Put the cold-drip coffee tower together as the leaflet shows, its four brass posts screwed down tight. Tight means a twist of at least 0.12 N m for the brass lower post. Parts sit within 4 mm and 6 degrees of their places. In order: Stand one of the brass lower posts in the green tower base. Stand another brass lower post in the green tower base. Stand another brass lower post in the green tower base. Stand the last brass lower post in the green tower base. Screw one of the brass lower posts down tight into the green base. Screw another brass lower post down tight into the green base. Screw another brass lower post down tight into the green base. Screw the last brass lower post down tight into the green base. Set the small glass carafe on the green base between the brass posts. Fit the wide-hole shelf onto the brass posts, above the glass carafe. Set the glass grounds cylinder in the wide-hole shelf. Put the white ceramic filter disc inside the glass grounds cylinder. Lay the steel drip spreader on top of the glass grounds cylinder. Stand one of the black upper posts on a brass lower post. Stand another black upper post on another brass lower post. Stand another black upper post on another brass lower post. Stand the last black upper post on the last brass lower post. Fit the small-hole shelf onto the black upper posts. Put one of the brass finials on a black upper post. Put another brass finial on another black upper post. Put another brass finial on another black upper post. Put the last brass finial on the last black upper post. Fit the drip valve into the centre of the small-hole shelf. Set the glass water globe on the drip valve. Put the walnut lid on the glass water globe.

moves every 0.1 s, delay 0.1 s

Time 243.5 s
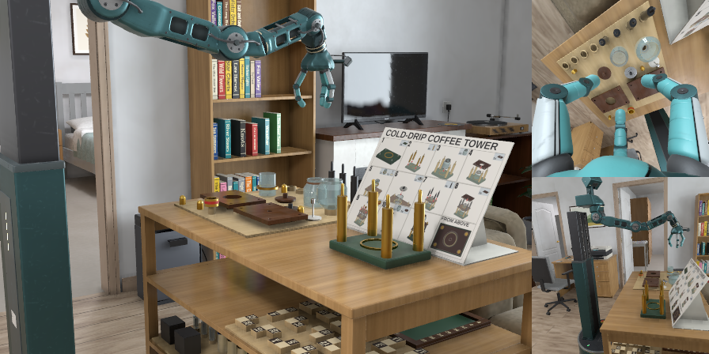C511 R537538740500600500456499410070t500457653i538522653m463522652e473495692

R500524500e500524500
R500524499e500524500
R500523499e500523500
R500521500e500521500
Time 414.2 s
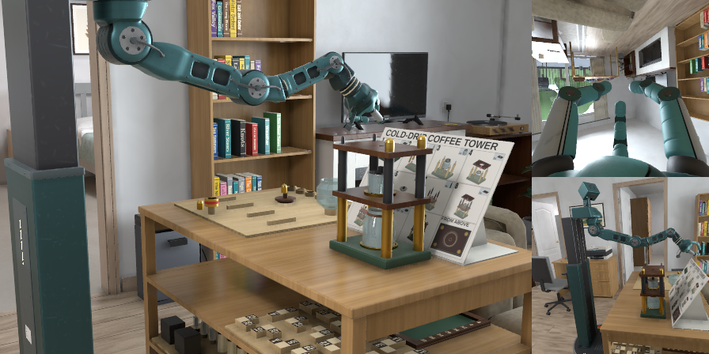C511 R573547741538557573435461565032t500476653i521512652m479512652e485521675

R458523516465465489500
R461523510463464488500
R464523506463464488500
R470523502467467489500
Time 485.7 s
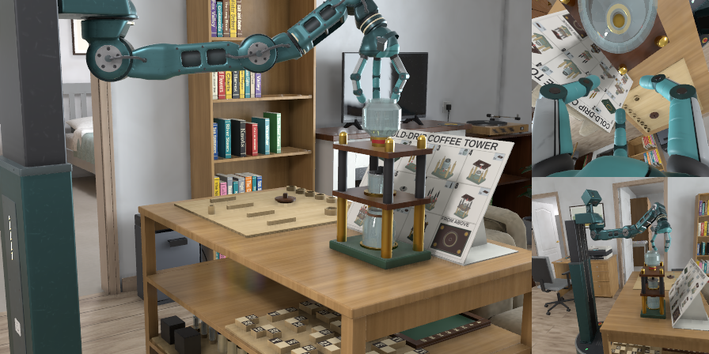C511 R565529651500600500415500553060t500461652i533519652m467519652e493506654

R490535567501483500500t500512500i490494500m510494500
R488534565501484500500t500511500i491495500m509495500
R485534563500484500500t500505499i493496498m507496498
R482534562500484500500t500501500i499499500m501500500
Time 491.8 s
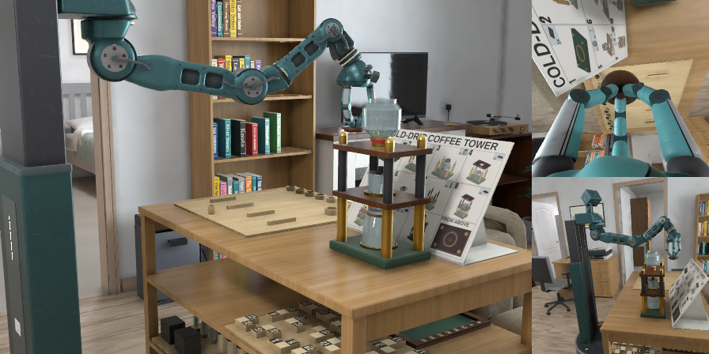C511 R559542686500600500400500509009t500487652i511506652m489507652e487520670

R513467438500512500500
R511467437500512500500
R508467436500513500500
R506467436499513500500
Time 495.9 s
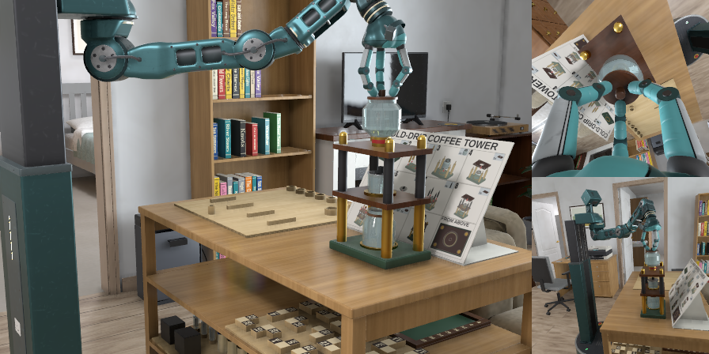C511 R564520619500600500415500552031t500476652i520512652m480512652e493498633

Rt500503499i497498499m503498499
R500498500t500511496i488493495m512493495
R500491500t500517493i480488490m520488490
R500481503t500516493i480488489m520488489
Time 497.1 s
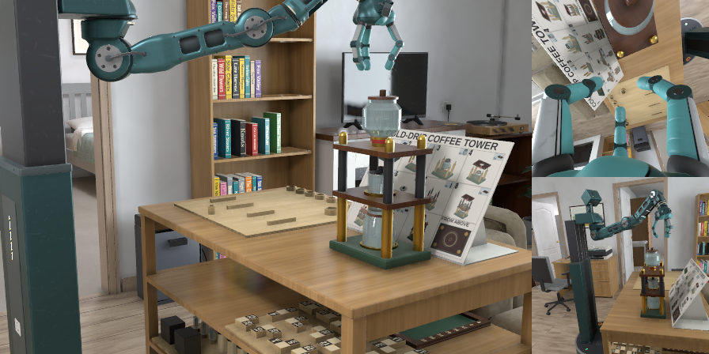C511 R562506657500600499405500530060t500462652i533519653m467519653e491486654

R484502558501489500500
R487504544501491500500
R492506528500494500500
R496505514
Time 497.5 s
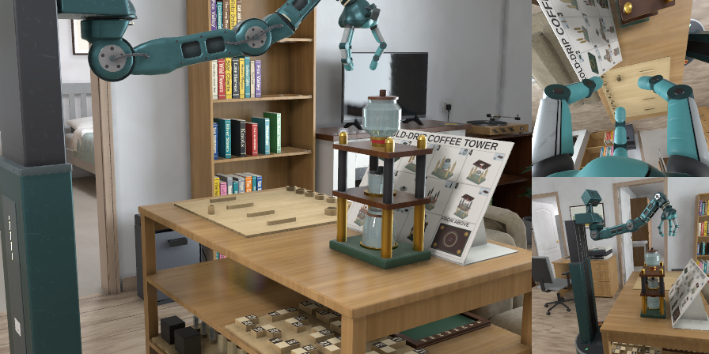C511 R556507677500600500401500517060t500462652i533519653m467519653e489491665

hold
hold
hold
hold
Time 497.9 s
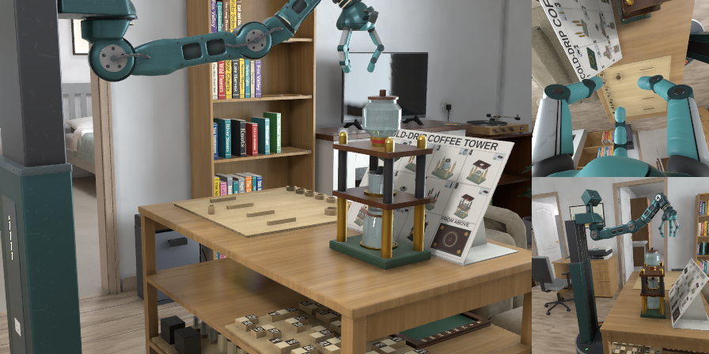C511 R556508678500600500401500517060t500462652i533519653m467519653e489492666

hold
hold
hold
hold
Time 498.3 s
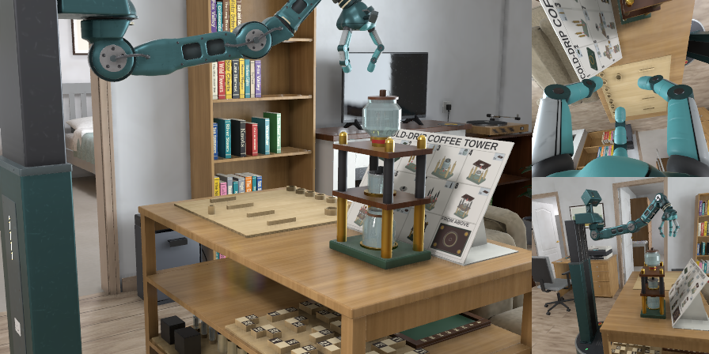C511 R556508678500600500401500517060t500462652i533519653m467519653e489492666

hold
hold
hold
hold
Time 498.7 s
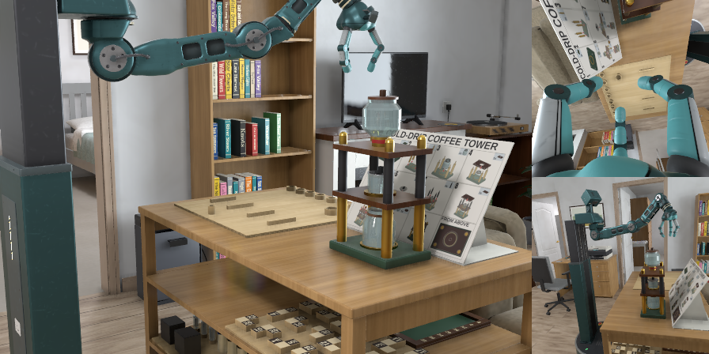C511 R556508678500600500401500517060t500462652i533519653m467519653e489492666

done
